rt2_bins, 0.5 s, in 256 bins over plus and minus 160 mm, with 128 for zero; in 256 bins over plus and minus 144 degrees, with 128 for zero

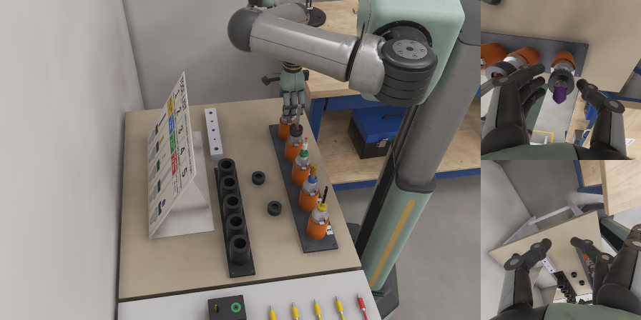R 416 -370 1134, 0 1 -100, -100 1 1, 30, tips 0 -24 145, 23 103 129, 0 23 147, -23 99 133. L 286 -119 1000, -3 7 -100, 31 -95 -8, 51, tips 0 35 145, 23 -33 147, 0 -34 147, -23 -33 146. Base. Camera 289 984 1951, 9 -66 -74, -99 -15 1

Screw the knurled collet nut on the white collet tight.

0 128 128 128 128 128 128 195 128 128 128 128 128 128 128 128 128 128 128 128 128 128 127 128 128 179 151 128 128 128 128 128 128 128 128 128 128 128 128 128 128 128
